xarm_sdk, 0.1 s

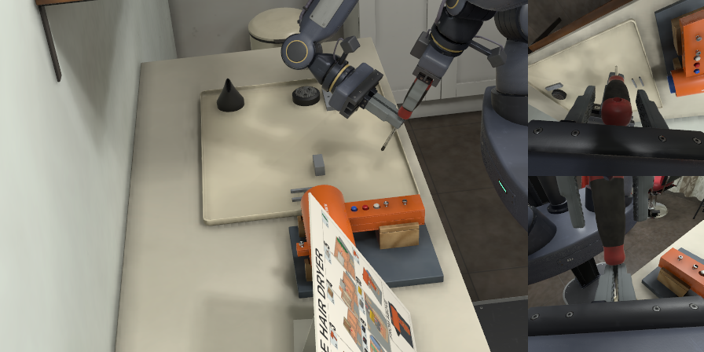R 348 -53 925, -72 54 -44, 60 80 0, 5. L 319 -32 990, 35 -26 -90, 50 86 -6, 56. Base. Camera 617 1322 1810, -1 -81 -58, -99 7 -9
right.set_servo_cartesian([348.1, -52.9, 925.3, -179.7, -63.9, 143.0])
right.set_gripper_position(38)
left.set_servo_cartesian([319.0, -31.7, 989.8, -176.3, 25.5, 151.5])
left.set_gripper_position(429)
base.move(0.0, 0.0, 0.0)

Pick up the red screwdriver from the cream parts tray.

right.set_servo_cartesian([348.1, -52.8, 925.4, -179.7, -64.0, 143.0])
right.set_gripper_position(0)
left.set_servo_cartesian([318.9, -31.4, 990.3, -176.3, 25.5, 151.5])
left.set_gripper_position(120)
